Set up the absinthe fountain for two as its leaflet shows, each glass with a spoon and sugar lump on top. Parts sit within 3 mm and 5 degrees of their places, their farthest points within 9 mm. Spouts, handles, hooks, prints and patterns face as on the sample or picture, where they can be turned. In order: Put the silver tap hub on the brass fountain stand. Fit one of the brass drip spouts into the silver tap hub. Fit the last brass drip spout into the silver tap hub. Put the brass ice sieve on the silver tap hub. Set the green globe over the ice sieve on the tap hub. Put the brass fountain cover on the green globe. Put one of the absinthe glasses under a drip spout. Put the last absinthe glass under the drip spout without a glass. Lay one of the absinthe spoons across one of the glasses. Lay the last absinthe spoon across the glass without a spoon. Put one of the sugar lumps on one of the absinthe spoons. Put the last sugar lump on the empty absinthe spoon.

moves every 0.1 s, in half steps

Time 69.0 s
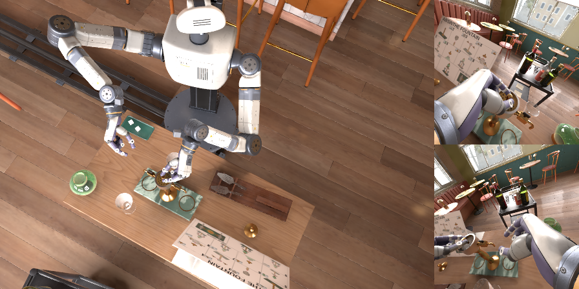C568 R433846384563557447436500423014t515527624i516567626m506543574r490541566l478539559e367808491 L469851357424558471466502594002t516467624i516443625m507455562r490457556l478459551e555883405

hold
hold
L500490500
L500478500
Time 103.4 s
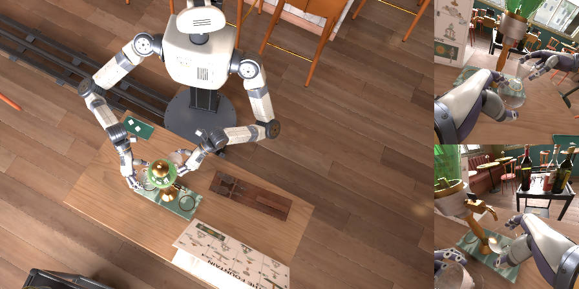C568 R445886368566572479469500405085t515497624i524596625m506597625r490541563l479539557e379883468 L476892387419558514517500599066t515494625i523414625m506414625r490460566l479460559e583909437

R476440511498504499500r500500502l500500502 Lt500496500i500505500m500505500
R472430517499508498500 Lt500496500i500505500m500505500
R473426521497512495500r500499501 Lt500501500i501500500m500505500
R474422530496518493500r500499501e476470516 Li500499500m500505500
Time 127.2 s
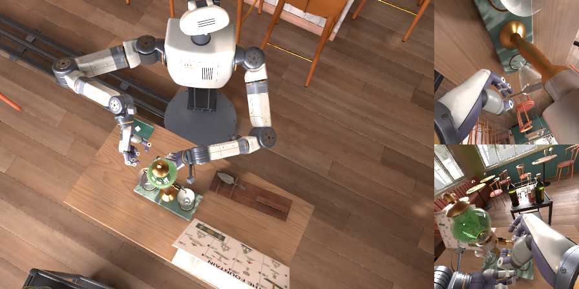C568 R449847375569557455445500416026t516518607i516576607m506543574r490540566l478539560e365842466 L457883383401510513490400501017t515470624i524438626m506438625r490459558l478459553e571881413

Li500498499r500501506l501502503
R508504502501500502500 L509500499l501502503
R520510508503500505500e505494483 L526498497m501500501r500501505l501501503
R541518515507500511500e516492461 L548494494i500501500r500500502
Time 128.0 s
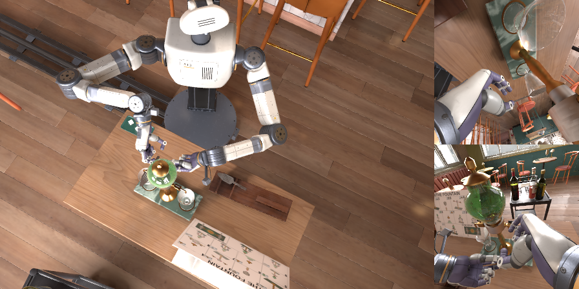C568 R465855381559572462446499416026t516518607i516576607m506543574r490540566l478539560e374840448 L475880381401510514491400503019t515470624i524436625m507436626r490460566l479462559e585880416

R600554516517500526500e595486387 L596460479491508503500
R600556509517498528500e608488393 L599454478488508505500
R597558503517498528500e615492403 L601448477488510507500
R595560498517498526500e617494419 L599450476488510507500
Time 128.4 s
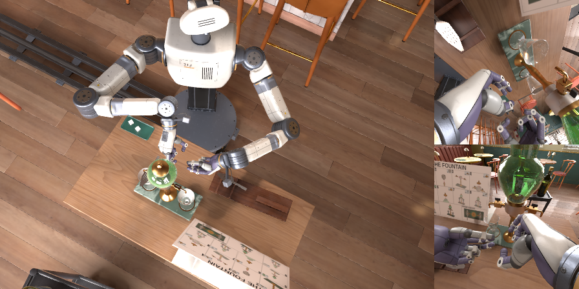C568 R485867383544585472447499415026t516518607i516576607m506543574r490540566l478539560e395837426 L495870376402508519494401511019t515470624i524436625m507436626r490460566l479461559e597876420

R595562491517500526500e624496429 L600450474486510506500
R596562486517500526500 L600448474486510504500
R597562484517498526500 L602446475486510504500
R596562481517498526500 L602448475486510506500
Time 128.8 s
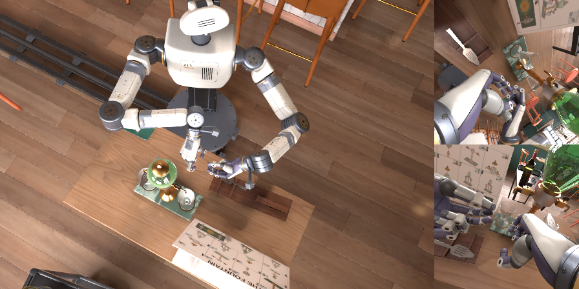C568 R504880381527595483448500415026t516518607i516576607m506543574r490540566l478539560e421838414 L516860371403506525499402521019t515470624i524436625m507436626r490460566l479461559e606871423

R594562481515498526500 L601450477486510506500
R596564481515498526500e636514485 L600448474486510506500
R595564483515498526500e635512495 L600448474488510505500
R591562484513498525500 L602448475488510505500
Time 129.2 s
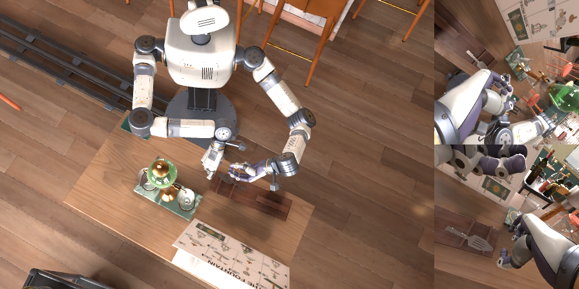C568 R522893377509599495449500414026t516518607i516576607m506543574r490540566l478539560e449841410 L537849366405505531505405530019t515470624i524436625m507436626r490460566l479461559e612865425

R581558483514498523500 L601448477486510506500
R563544486511500518500 L593450476486508504500
R545532489507500512500e571530520 L586454478488508505500e506458495
R527518494e541530515 L570462484491508503500e509452497
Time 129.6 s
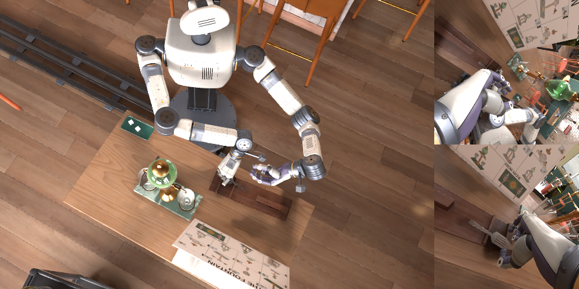C568 R536903375495600503449500414026t516518607i516576607m506543574r490540566l478539560e470846414 L557839362407505537510408538019t515470624i524436625m507436626r490460566l479461559e613857424

R511508497499500502500 L550474488493506502500e507460498
R501502498500500500500 L528484492496502501500
R498500499
hold
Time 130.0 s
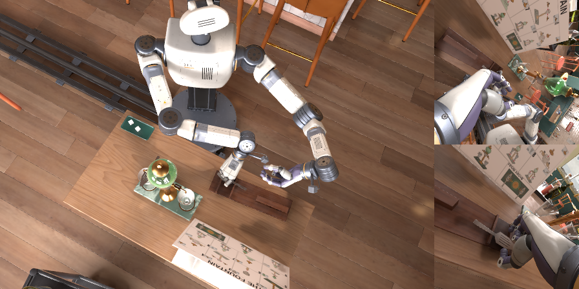C568 R537904375494600504449500414026t516518607i516576607m506543574r490540566l478539560e472848415 L564835360408505539512410541019t515470624i524436625m507436626r490460566l479461559e614851424

L500500500
hold
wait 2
R497508495
R493520489
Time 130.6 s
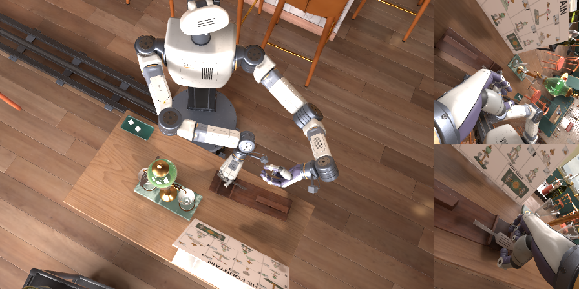C568 R537905374494600504449500414026t516518607i516576607m506543574r490540566l478539560e472848415 L564835360408505539512410541019t515470624i524436625m507436626r490460566l479461559e614851424

R491532487
R493536489
R495528494e497530503
R499520498t501506499i501494500e496532505
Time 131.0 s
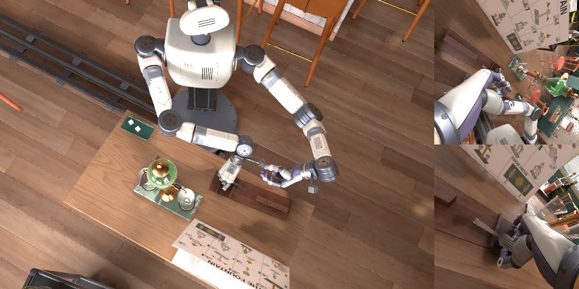C568 R536911372494600504449500414026t516518607i516576607m506543574r490540566l478539560e471853415 L564835360408505539512410541019t515470624i524436625m507436626r490460566l479461559e614851424

R500512500t502512499i502488500e497516503
R500508500i501488500e499506502
Rt501507500i501495500
Rt499497499i500498498
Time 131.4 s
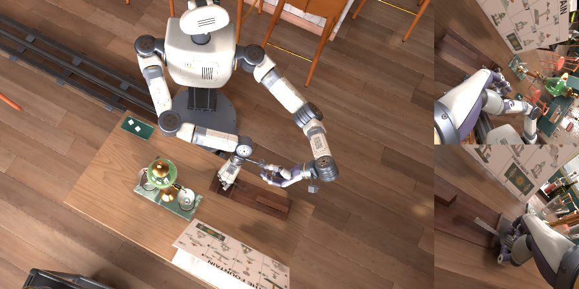C568 R536912372494600503449500414017t517524608i517569609m506543574r490540566l478539560e471855415 L564835360408505539512410541019t515470624i524436625m507436626r490460566l479461559e614851424

Rt500499498i501496497m500500497r500500497l501500497
hold
Rt500503499i500496499m500500497r500500497
Ri500497500m500500497r500500497l501500498
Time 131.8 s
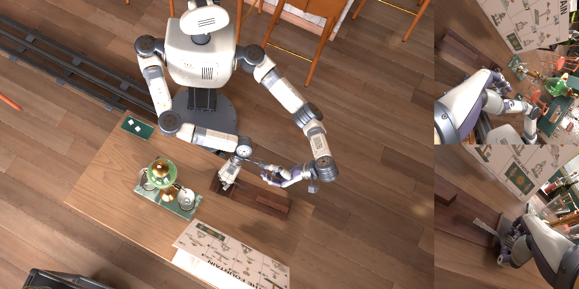C568 R536913372494600504449500414018t517523606i517568607m506543570r490540563l479539557e471855415 L564835360408505539512410541019t515470624i524436625m507436626r490460566l479461559e614851424

Rm500500497l501500498
R500494500i501496499m500500497r500500497l500500498
R498478499m500500497l500500498
R491458501498494501500
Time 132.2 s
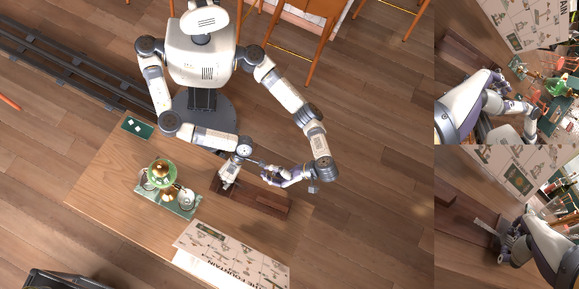C568 R536911372494600504449500414017t517524606i517568608m506543567r490540560l479539554e471855415 L564835360408505539512410541019t515470624i524436625m507436626r490460566l479461559e614851424

R480444502496484505500m500501498r500501498l500501498
R469446505495474509500
R459458504493468510500
R456470506493464510500r500502499l500501499e434466484 L495506503
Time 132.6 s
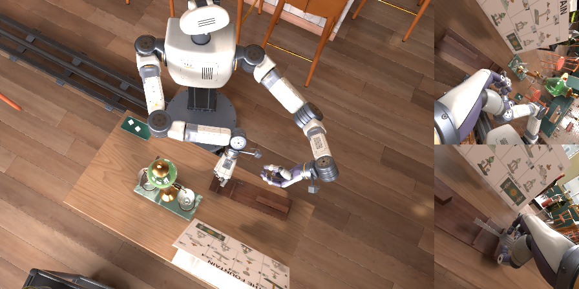C568 R530901373489599498464494407018t517524606i518568608m506544565r490540558l478540553e462849412 L564835360408505539512410541019t515470624i524436625m507436626r490460566l479461559e614851424

R455472505493462510500 L483516507
R455472505493462510500 L469530513
R454472507492462512500 L452542521
R454474507494464513500 L438556525
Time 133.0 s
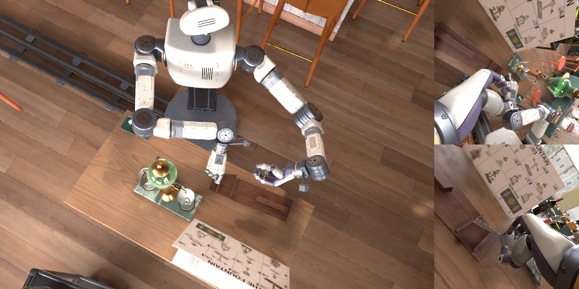C568 R520895374483598489491487401018t517524606i518568608m506544565r490542557l478541552e448842410 L558841362408505539512410541019t515470624i524436625m507436626r490460566l479461559e616856426

R454474507494464513500 L428566530
R453474504493462510500 L426570532
R452472506493462510500e424464510 L425570534
R452472506493462510500 L423570533
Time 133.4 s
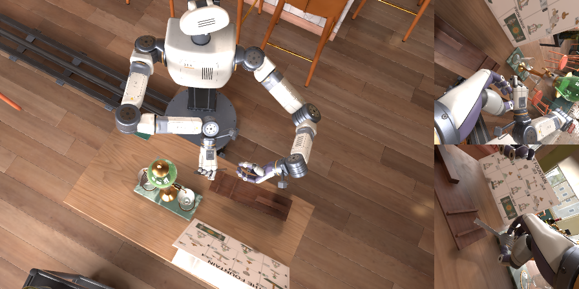C568 R509889375479595477522482404018t517524606i518568608m506544565r490542557l478541552e433836411 L541856370408505539512410541019t515470624i524436625m507436626r490460566l479461559e617866431

R454472507493464510500 L423570533
R454474507493464510500 L424570531
R453474504493464510500 L424570531
R452474506492462512500 L426568530
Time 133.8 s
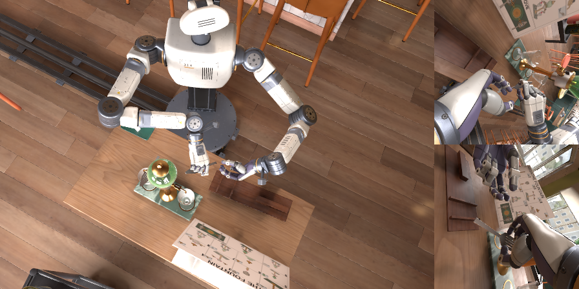C568 R501884376479592468545480413018t517524606i518568608m506544565r490542557l478541552e417831416 L527869376408505539512410541019t515470624i524436625m507436626r490460566l479461559e615874434

R452474506492464512500 L435560528
R455474505493466510500e428476539 L449548524
R458476506495468509500e433478540 L464534516
R467480505496474507500e448486534 L479520508
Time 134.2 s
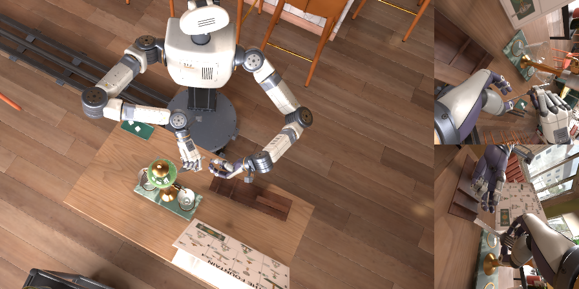C568 R491878377481588457568480429018t517524606i518568608m506544565r490542557l478541552e402826423 L515880381408505539513410541019t515470624i524436625m507436626r490460566l479461559e613880435

R476488503496480505500e465488527 L491510503
R485492500497488503500e478494516
R494496500
hold
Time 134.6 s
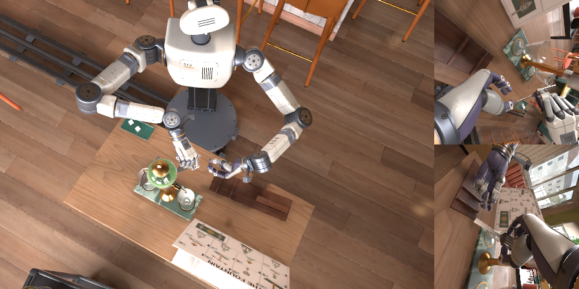C568 R488876377483587454574480435018t517524606i518568608m506544565r490542557l478541552e397825427 L515880381408505539512410541019t515470624i524436625m507436626r490460566l479461559e612880435

hold
hold
L486502504499500502500
L472504510
L457506516498500501500
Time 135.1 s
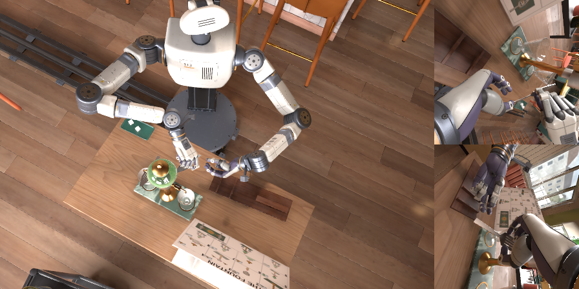C568 R488876377483587454573481435018t517524606i518568608m506544565r490542557l478541552e397825427 L512881382408504539513410541019t515470624i524436625m507436626r490460566l479461559e611881434

L450504518498500501500
L453502517
L460502515e485502487
L472502510
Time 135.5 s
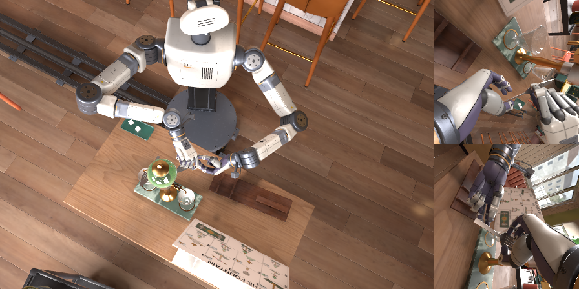C568 R488876377483587455573481435018t517524606i518568608m506544565r490542557l478541552e397825427 L502881385408504539514410542019t515470624i524436625m507436626r490460566l479461559e608883432

R500500500 L481502509t500495500i500505500m500506500
L488500505
L493500504i500505500m500506499
L495500503t500496500i500505500m500506499
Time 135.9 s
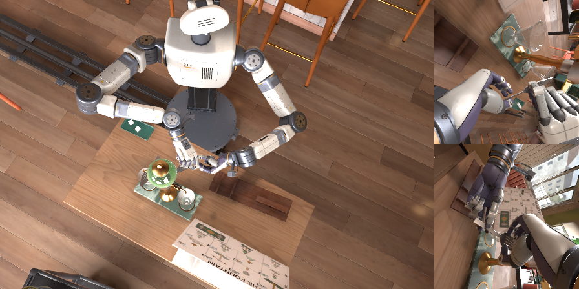C568 R488876377483587454573480435018t517524606i518568608m506544565r490542557l478541552e397825427 L500881386408504539514410542009t515466624i524441625m507442626r490460566l479461559e607883431

Lt500496500i500505500m500506500
Lt500496500i500505500
Lt500496500i500505500m500504500
Lt500499500m500501500
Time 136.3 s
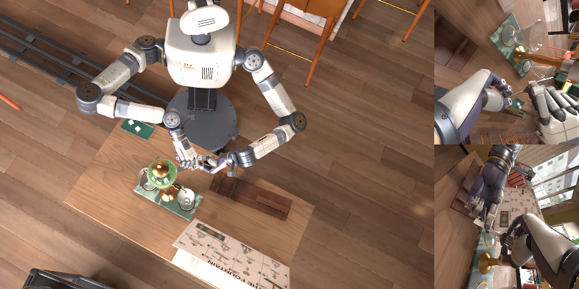C568 R488876377483587454573481435018t517524606i518568608m506544565r490542557l478541552e397825427 L499882387408504539514410542000t515462625i524447626m507448626r490460566l479461559e607883431

Lt500495498i499502499m499503498r500500499
Lt501489496i498503498m499505497r500500497l501499498
Lt501486494i498505497m499507496
Lt501487495r500500497l501499497
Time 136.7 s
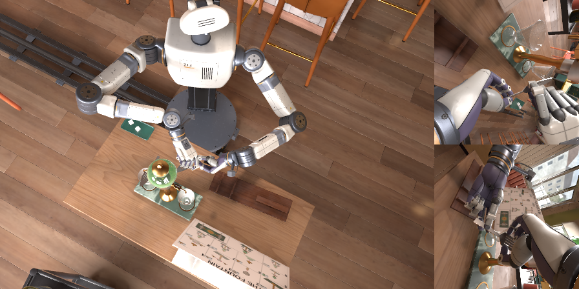C568 R488876377483587454573481435017t517524606i518568608m506544565r490542557l478541552e397825427 L499881387408504539514410542000t515461624i523448625m506448625r490460564l479461558e607883431

Rt500501500i500497499 Li499506498r500500497
Rt500499500i500499500 Lr500500497l500500498
Rt500498500i500502500 Lr500500497l500500498
Rt500495501i500505500 Lr500500497l500500498
Rt499494500i499507500m500500502r500500502l500500502
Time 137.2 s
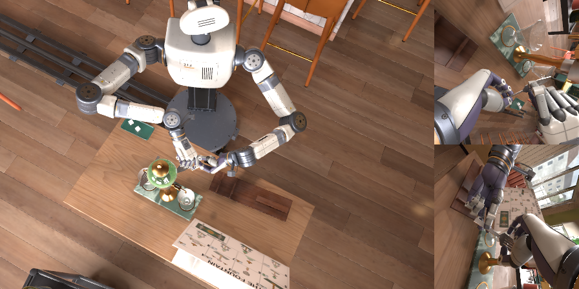C568 R488876377483587454573481435021t517522607i517570608m506544565r490542557l478541552e397825427 L499882387408504539514410542000t515461624i523448625m506449625r490460560l479460554e607883431

Rt499497500m500499505l501498503 Lr500499497l500499498
Rm500500506r500497504l501498505
Rm500500506r500497504
R501494504m500500504r500498504l500500504 Lr499499499l500499499
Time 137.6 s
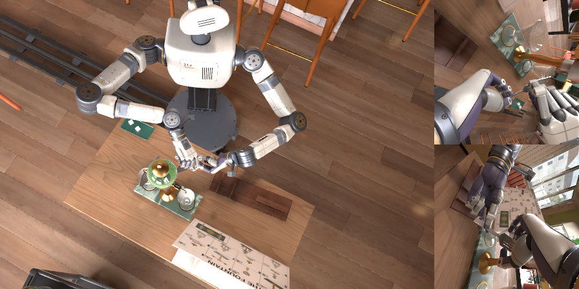C568 R488876377483587454573480435026t516518607i516575608m506544571r490540562l479539556e397825427 L500882387408504539514410542000t515461624i523448625m506449625r490459557l479459552e607883431

R502480513m500500503l500500502
R491476529506500495500r500500502l500500502
R470486545516500490500 Lr500499499l500500499
R443506556524500484500r500501501 L501498496502498501500
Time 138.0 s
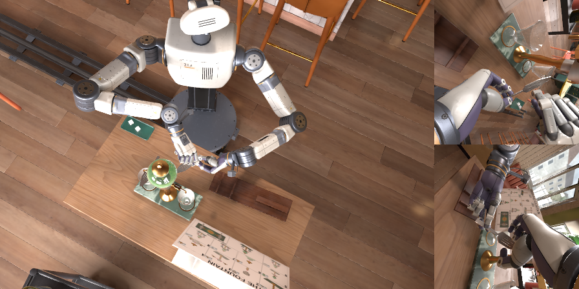C568 R487873381485589457573481434026t516519607i516575608m506544574r490539564l479539559e393824431 L500882387408504539514410542000t515461624i523448625m506449625r490458557l478458552e607883431

R425524561529500480500r500501501e410522581 L501498490507496498500
R416536564532502476500e405530599 L503496482515492498500
R414540564532502476500e410538610 L504492472522488496500
R416542562532502478500e421536616 L509488465526484496500
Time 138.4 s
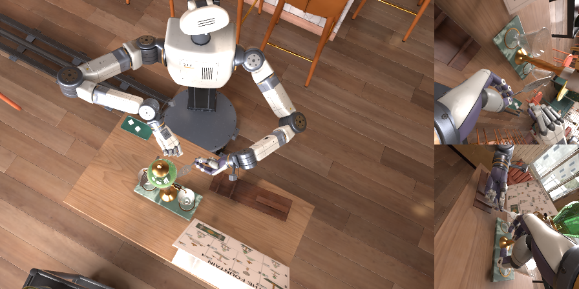C568 R472878394498597476570484430026t516519607i516575608m506544574r490540565l479539559e374830450 L500881384407502535511407536000t515461624i523448625m506449625r490457556l478459551e606882430

R417542560532500478500 L508488461531482495500
R416542562532500476500 L508486459533480493500
R414542564532502476500 L509488457535480494500
R414542562532502478500 L502492453531482495500
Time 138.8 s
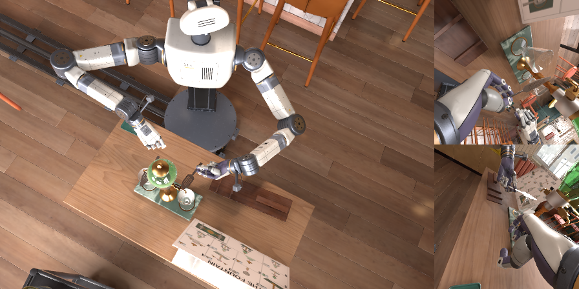C568 R456887408514599497567488427026t516519607i516575608m506544574r490540565l479539559e363837475 L502878375403500523504401516000t515461624i523448625m506449625r490457556l478459551e603879425

R414544562532500478500 L493500441525486495500
R416544562532500476500 L484508443516492496500
R416546562532500476500 L483512453
R419542561530500478500 L486510471502498501500
